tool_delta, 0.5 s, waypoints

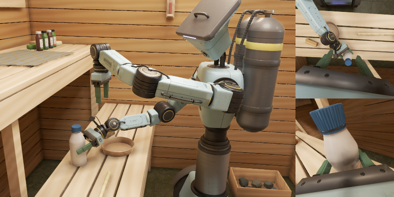R -320 623 1163, -75 33 -58, -61 1 79, 72. L -193 379 1185, 1 100 0, -26 1 -96, 71. Camera 707, 1 30 95, 100 -3 0

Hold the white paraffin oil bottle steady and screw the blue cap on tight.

R499500492500500500533 L500500500
